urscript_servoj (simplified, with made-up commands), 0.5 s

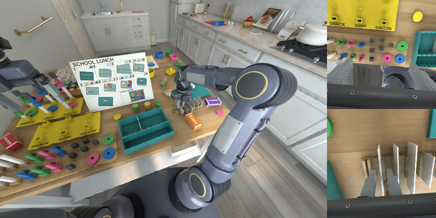R joints -4 18 -5 95 -21 68 5, 455 -270 45, 0 -1 -100, 4 -100 1, 20. L joints -18 9 -5 61 -20 112 5, 401 273 297, 0 0 -100, 0 -100 0, 110. Torso joints 392. Base. Head -19 49. Camera 46 -25 543, 62 -21 -75, -32 -95 0
right: servoj([-0.0642, 0.3227, -0.0796, 1.6530, -0.3579, 1.1854, 0.0912])
right: rq_move(209)
left: servoj([-0.3126, 0.1635, -0.0938, 1.0725, -0.3538, 1.9628, 0.0924])
left: rq_move(0)
set_torso([0.392])
set_base([0.000, 0.000, 0.0000])
set_head([-0.3233, 0.8501])

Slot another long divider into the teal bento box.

right: servoj([-0.0641, 0.3247, -0.0798, 1.6494, -0.3597, 1.1881, 0.0913])
right: rq_move(239)
set_base([0.000, 0.000, 0.0001])
